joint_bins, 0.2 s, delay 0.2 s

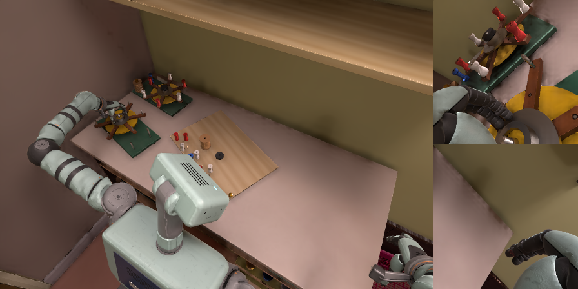R joints -66 89 133 104 155 -123 59, 324 -456 332, 0 0 -100, 100 0 0, 81, tips 13 -10 103, 18 89 104, 3 90 105. L joints 105 122 -101 82 137 -55 -9, 463 645 78, 0 0 -100, -100 -6 0, 56, tips 12 -5 105, 20 -73 106, 5 -73 106. Torso joints 112. Base. Camera 25 -220 919, 51 35 -79, 53 -84 -3

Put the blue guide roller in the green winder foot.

128 128 129 128 128 128 128 255 128 128 128 128 128 128 128 128 128 134 134 139 145 125 114 137 177 128 128 128 128 128 128 128 128 128 128 128 128 128
